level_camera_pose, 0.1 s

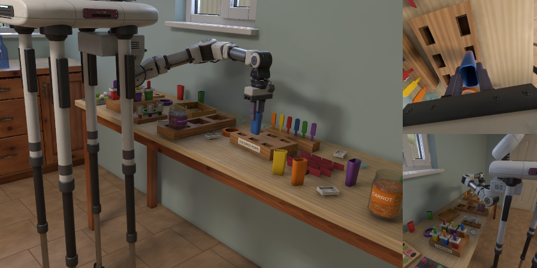R 237 401 1480, 0 100 1, -82 1 -57, 27. Base. Camera 1407, 1 31 95, 100 -4 0
R559600620500600501418501443027 B500500500

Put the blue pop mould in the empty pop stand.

R559601620500600501418500443021
